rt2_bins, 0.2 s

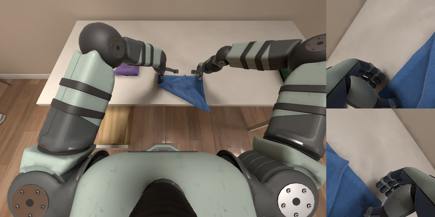R 585 -217 828, -6 1 -100, 100 -3 -6, 40, tips 13 13 105, 17 66 105, 3 66 106, -10 66 102. L 594 4 825, -7 1 -100, -100 4 7, 40, tips 12 -13 104, 17 -66 105, 3 -66 105, -10 -66 102. Base. Head 0 66. Camera 115 -2 1397, 40 0 -91, 0 -100 0

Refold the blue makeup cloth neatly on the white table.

0 128 128 123 128 128 128 127 128 128 128 128 128 128 128 128 128 128 128 128 128 129 124 128 128 128 128 128 128 128 128 128 128 128 128 128 128 128 128 128 128 128 128 128
